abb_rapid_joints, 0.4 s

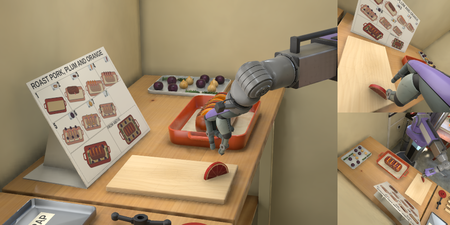R joints -67 88 116 -37 -89 92, 388 521 92, 0 0 -100, 92 -40 0, 6, tips 15 30 122, 15 66 123, 6 36 86, -9 31 79, -18 32 70. Torso joints 672. Base. Camera -222 1684 648, 51 -79 -33, -84 -54 -2
MoveAbsJ [-67.4,88.2,116.1,-37.1,-89.1,92.1], vmax, fine, tool0;
g_MoveTo 5.6;
Set_thumb [15.4,30.4,122.2];
Set_index [15.3,65.6,122.7];
Set_middle [5.8,36.5,86.5];
Set_ring [-8.8,31.1,78.6];
Set_little [-18.5,32.2,70.4];
Set_torso [672.1];
Set_base [0.0,0.0,0.0];

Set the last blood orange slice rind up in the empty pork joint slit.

MoveAbsJ [-67.9,87.5,121.3,-36.8,-88.6,93.0], vmax, fine, tool0;
g_MoveTo 6.1;
Set_thumb [15.3,30.5,122.2];
Set_index [15.2,65.9,122.9];
Set_middle [5.8,35.8,85.9];
Set_ring [-8.8,31.0,78.3];
Set_little [-18.0,32.5,70.9];
Set_base [-0.2,0.0,0.0];
